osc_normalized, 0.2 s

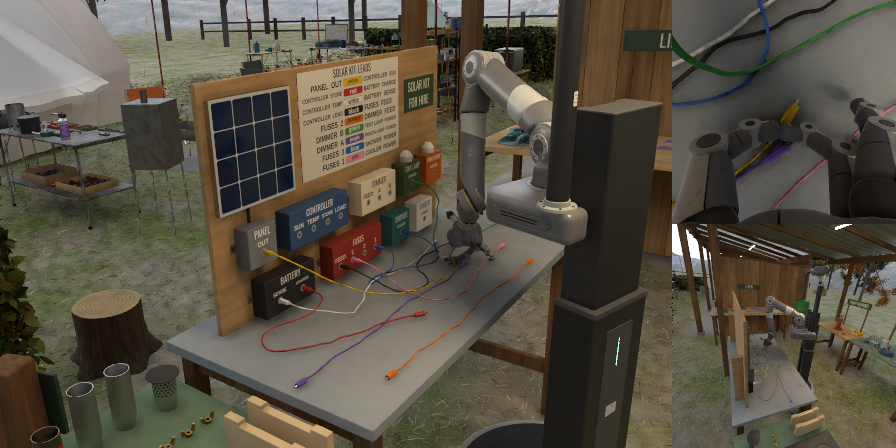R 470 -73 9, 38 -22 -90, -26 -96 12, 0, tips 0 -15 157, 30 95 176, 0 2 155, -30 110 169. Base. Camera -923 1364 851, 78 -53 -33, -57 -82 -4

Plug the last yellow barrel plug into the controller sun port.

[-0.003, 0.001, 0.011, -0.010, 0.004, 0.001, 1.00, 0.000, 0.000, 0.000, 0.000, 0.000, 0.000, 0.000, 0.000, 0.000, 0.000, 0.000, 0.000, 0.000, 0.000, 0.000]
